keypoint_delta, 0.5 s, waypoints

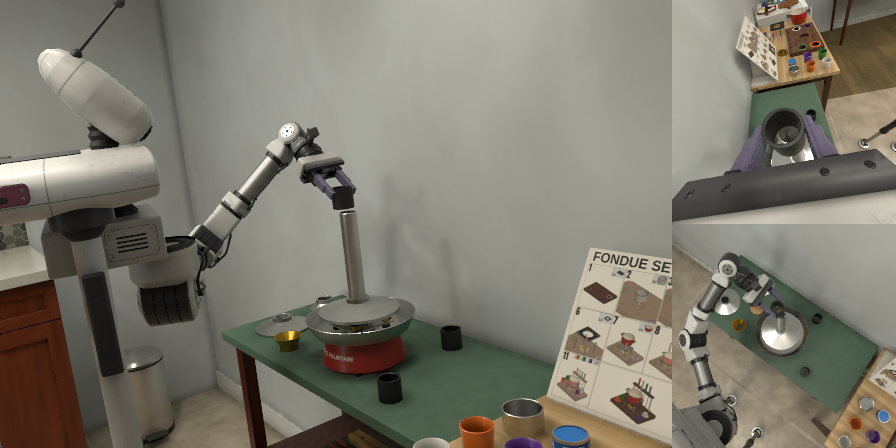R -13 225 1592, 49 58 -65, -80 1 -59, 51. Base. Camera 652, -2 19 98, 99 11 0

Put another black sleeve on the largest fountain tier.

R509652488488500492511500509 B500500500
